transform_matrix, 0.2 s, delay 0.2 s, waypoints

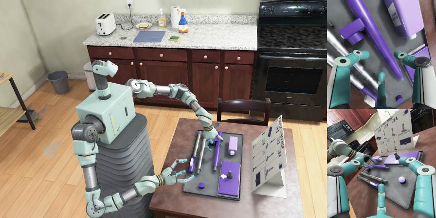R 479 13 952, 57 81 -12, 29 -34 -89, 90, tips 0 -53 146, 46 27 146, -46 27 146. L 517 361 839, 23 7 -97, 95 21 24, 65, tips 0 41 147, 35 -20 146, -35 -20 146. Base. Camera 941 -944 2166, -41 69 -59, 89 46 -8
right matrix: 0.769 0.293 0.568 0.479 -0.471 -0.341 0.813 0.013 0.433 -0.893 -0.124 0.952; gripper: 0.090; thumb: 0.000 -0.053 0.146; index: 0.046 0.027 0.146; middle: -0.046 0.027 0.146
left matrix: -0.224 0.947 0.232 0.517 0.974 0.213 0.072 0.361 0.019 0.242 -0.970 0.839; gripper: 0.065; thumb: 0.000 0.041 0.147; index: 0.035 -0.020 0.146; middle: -0.035 -0.020 0.146
base: 0.000 0.000 0.000

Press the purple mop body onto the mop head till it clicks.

right matrix: 0.766 0.301 0.567 0.479 -0.469 -0.341 0.815 0.012 0.439 -0.891 -0.120 0.953; index: 0.045 0.027 0.147; middle: -0.045 0.027 0.147
left matrix: -0.224 0.947 0.231 0.521 0.974 0.213 0.072 0.362 0.019 0.242 -0.970 0.831; gripper: 0.066
